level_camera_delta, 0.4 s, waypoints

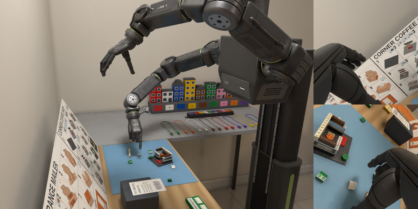R -80 549 1192, 2 100 4, 24 3 -97, 61, tips 12 -11 103, 13 89 104, 5 36 62, -8 34 55, -18 33 50. L -129 163 920, 0 100 0, 96 0 27, 81, tips 13 10 103, 18 -89 104, 3 -90 105, -11 -90 102, -24 -88 86. Base. Camera 1412, 0 29 96, 100 -1 0

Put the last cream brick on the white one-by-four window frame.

R457534504496513504499t500500500i500499500m500500500r500500500l500500500 L500500500500500500500 B500500500
